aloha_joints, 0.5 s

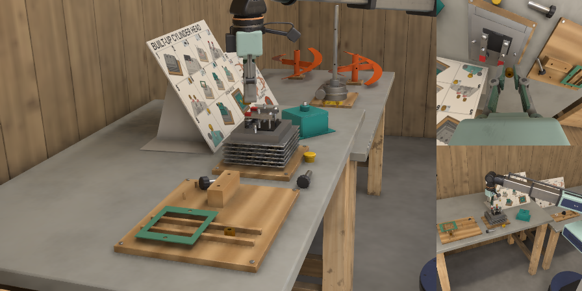R joints -49 97 179 176 0 -97 29, 576 613 156, 0 0 -100, -35 94 0, 17. Torso joints 604. Base. Camera 205 1755 446, 35 -88 -32, -94 -35 -4
[-0.862, 1.696, 0.179, 0.176, -0.002, -1.699, 0.502, 0.18, 0.604, 0.000, 0.000, 0.000]

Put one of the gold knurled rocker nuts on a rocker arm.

[-0.841, 1.718, 0.168, 0.166, -0.002, -1.718, -0.482, 0.00, 0.604, 0.000, 0.000, 0.000]
